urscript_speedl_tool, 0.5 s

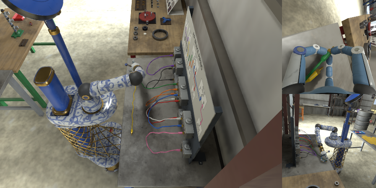R -105 1269 1255, -20 59 78, 77 -40 50, 13, tips 0 -14 131, 13 7 132, -12 8 131. Base. Camera 1305, -2 81 59, 100 3 0

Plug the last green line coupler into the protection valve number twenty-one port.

speedl(in_tool([0.057, 0.042, -0.165, -0.25, -0.29, 0.29]), a=5)
rq_move(255)
set_thumb([0.000, 0.000, 0.000])
set_index([0.003, 0.002, 0.002])
set_middle([0.000, 0.000, 0.000])
set_base([0.000, 0.000, 0.000])
